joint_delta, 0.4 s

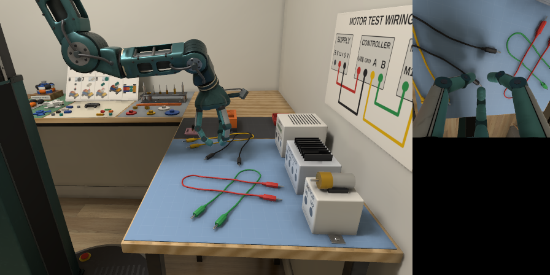R joints 3 11 82 27 -72 108, 498 0 62, 9 -19 -98, -47 -87 12, 27, tips 0 -22 153, 19 11 152, -19 11 153. Torso joints 811. Base. Camera 443 -695 364, 3 92 -39, 100 -5 -3

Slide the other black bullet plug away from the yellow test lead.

R487459557435596787501t500499500i500500500m500500500
